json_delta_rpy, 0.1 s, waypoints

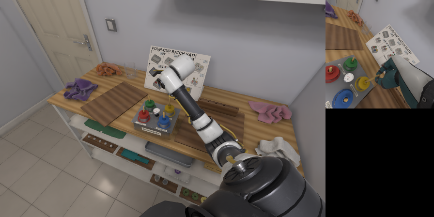R 503 -439 238, 6 -2 -100, 86 -50 6, 0, tips 15 37 124, 16 56 126, 7 44 67, -9 41 60, -21 40 54. Base. Head -37 45. Camera 57 -54 695, 57 -43 -70, -60 -80 0

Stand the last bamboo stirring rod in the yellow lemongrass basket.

{"arm": {"position": {"x": -0.3, "y": -0.2, "z": -52.1}, "rotation": {"roll": 0.0, "pitch": 0.4, "yaw": -0.1}, "thumb": {"thumb_x": 0.9, "thumb_y": 6.2, "thumb_z": -1.7}, "index": {"index_x": 0.8, "index_y": -6.4, "index_z": -2.1}, "middle": {"middle_x": 0.0, "middle_y": 0.0, "middle_z": -0.2}, "ring": {"ring_x": -0.1, "ring_y": 0.1, "ring_z": -0.3}, "little": {"little_x": 0.3, "little_y": 0.0, "little_z": 0.1}}, "base": {"forward": 0.3, "left": 0.0, "turn_left": 0.0}, "head": {"pan": 0.5, "tilt": 0.1}}
